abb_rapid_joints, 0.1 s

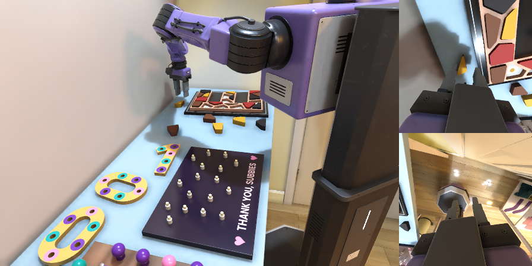R joints 163 0 -21 134 20 -35 -9, 353 -349 143, 0 0 -100, -21 -98 0, 33. L joints 103 26 46 61 -37 -76 -14, 635 254 64, 1 0 -100, -86 -52 -1, 41. Torso joints 742. Base. Camera -458 569 473, 82 -29 -49, -37 -93 -6
T_ROB_R: MoveAbsJ [163.0,0.3,-20.6,134.2,20.2,-34.7,-8.7], vmax, fine, tool0;
T_ROB_R: g_MoveTo 32.8;
T_ROB_L: MoveAbsJ [103.3,25.6,46.1,60.5,-37.0,-76.1,-14.4], vmax, fine, tool0;
T_ROB_L: g_MoveTo 40.8;
Set_torso [741.9];
Set_base [0.0,0.0,0.0];

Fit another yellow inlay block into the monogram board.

T_ROB_R: MoveAbsJ [162.9,0.3,-20.6,134.2,20.2,-34.7,-8.7], vmax, fine, tool0;
T_ROB_L: MoveAbsJ [101.6,27.4,46.0,60.7,-38.6,-74.7,-20.6], vmax, fine, tool0;
